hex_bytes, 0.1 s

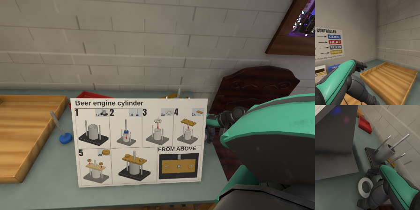R 230 540 427, -1 100 0, -74 -1 67, 74, tips 15 2 125, 24 91 125, 6 91 125, -10 40 62, -21 39 57. L -479 352 85, -9 67 73, 87 41 -27, 96, tips 15 12 123, 21 -106 124, 4 -106 125, -13 -107 122, -28 -104 102. Base. Head -41 37. Camera 555, 4 65 75, 100 -6 0

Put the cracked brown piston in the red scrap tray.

8008008008008008003A48008008008008008008008008008008008007FE7FB811800800800800800800000800800800800800800800800800800800800800800800800800800800800
